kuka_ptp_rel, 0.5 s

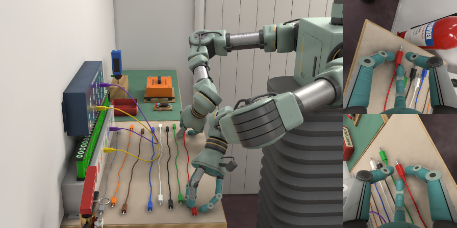R joints 85 17 -116 109 113 -134 32, 469 -193 20, 27 -61 -74, -31 67 -67, 27, tips 0 -22 147, 18 11 146, -18 10 146. L joints 82 36 -113 121 95 -134 17, 466 284 20, 37 56 -74, 42 62 67, 26, tips 0 22 147, 18 -10 146, -19 -9 147. Torso joints 416. Base. Camera 549 1194 635, -2 -93 -37, -100 2 0

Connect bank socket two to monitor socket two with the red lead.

R: PTP_REL {A1 0.41, A2 -0.30, A3 -0.84, A4 1.24, A5 0.48, A6 0.26, A7 1.45}
R: GRIP(27.1)
L: PTP_REL {A1 1.50, A2 -1.58, A3 -1.98, A4 -0.07, A5 4.07, A6 -0.66, A7 5.88}
L: GRIP(27.4)
L: SET_middle({middle_x 0.7, middle_y -1.0, middle_z -0.3})
